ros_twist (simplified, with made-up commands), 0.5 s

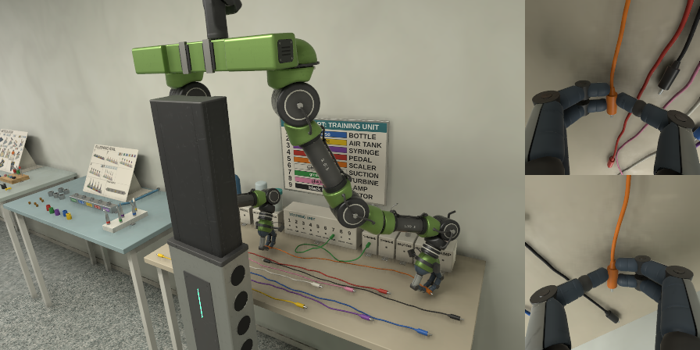R 373 -531 22, 5 -2 -100, 90 -43 6, 8, tips 0 -13 128, 12 12 130, -12 12 130. L 309 111 21, 8 2 -100, -97 -22 -8, 7, tips 0 12 128, 12 -11 130, -12 -13 130. Base. Camera -768 -805 866, 72 61 -33, 62 -78 -8

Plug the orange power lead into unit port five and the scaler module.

right_twist: {linear: {x: 0.033, y: 0.013, z: 0.031}, angular: {x: 0.01, y: 0.05, z: 0.53}}
right_gripper: {position: 0.000}
right_thumb: {thumb_x: 0.000, thumb_y: 0.000, thumb_z: 0.000}
right_index: {index_x: 0.000, index_y: 0.000, index_z: 0.000}
right_middle: {middle_x: 0.000, middle_y: 0.000, middle_z: 0.000}
left_twist: {linear: {x: 0.042, y: -0.029, z: 0.030}, angular: {x: 0.02, y: -0.20, z: -0.43}}
left_gripper: {position: 0.000}
left_thumb: {thumb_x: 0.000, thumb_y: 0.000, thumb_z: 0.000}
left_index: {index_x: 0.000, index_y: 0.000, index_z: 0.000}
left_middle: {middle_x: 0.000, middle_y: 0.000, middle_z: 0.000}
cmd_vel: {linear: {x: 0.000, y: 0.000}, angular: {z: 0.000}}
